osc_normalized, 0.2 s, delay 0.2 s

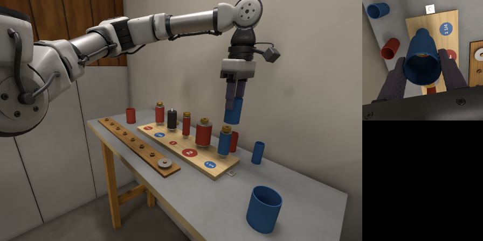R 633 -292 210, 0 -1 -100, -94 35 0, 43. Base. Camera 137 -335 327, 86 36 -35, 40 -92 4

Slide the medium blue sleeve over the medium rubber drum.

[0.124, 0.274, 0.002, 0.000, 0.000, 0.000, 0.30, 0.000, 0.000, 0.000]
